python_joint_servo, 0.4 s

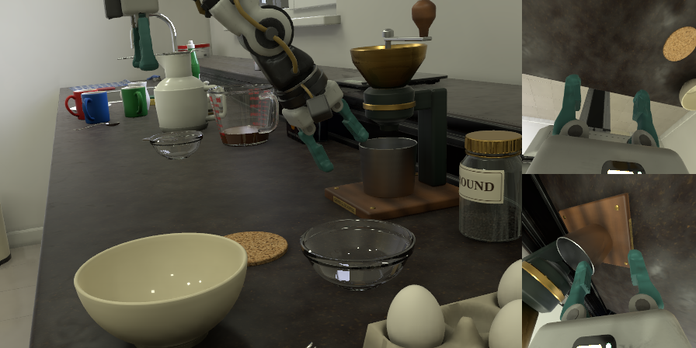R joints -19 54 -15 83 25 13 79, 637 -103 93, 53 2 -85, -85 -3 -53, 50. L joints -20 13 3 113 -1 53 23, 401 36 227, 0 0 -100, 0 -100 0, 72. Torso joints 787. Camera 298 -800 263, 29 92 -25, 95 -32 -7
right.servo_j([-0.335, 0.950, -0.257, 1.444, 0.434, 0.233, 1.381])
right.gripper.move(0.050)
left.servo_j([-0.357, 0.234, 0.045, 1.979, -0.014, 0.930, 0.409])
left.gripper.move(0.072)
torso.move(0.787)

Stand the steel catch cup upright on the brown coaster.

right.servo_j([-0.335, 1.071, -0.293, 1.265, 0.437, 0.343, 1.426])
right.gripper.move(0.030)
left.servo_j([-0.358, 0.232, 0.045, 1.981, -0.014, 0.929, 0.409])
